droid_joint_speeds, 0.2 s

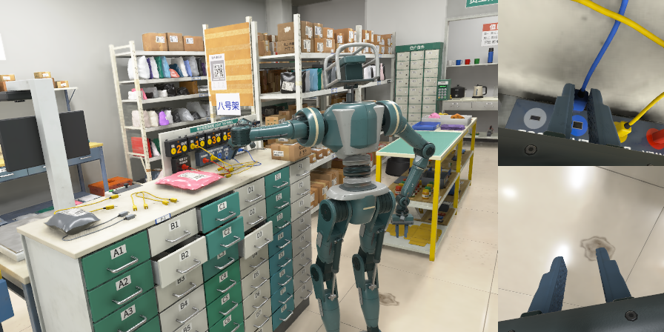R joints 2 56 -85 79 -164 25 -81, 93 -379 584, -1 -1 -100, 44 90 -1, 34. L joints 98 94 -97 119 62 -75 62, 418 493 1088, 44 30 -85, -56 83 1, 16. Torso joints 487. Base. Camera -1477 1000 1515, 92 -30 -24, -32 -95 -6

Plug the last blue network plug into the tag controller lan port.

[0.00, 0.00, 0.00, 0.00, 0.00, 0.00, 0.00, 0.69, 0.00, 0.02, 0.00, 0.02, 0.00, -0.01, 0.02, 1.00, 0.000, 0.000, 0.000, 0.00]
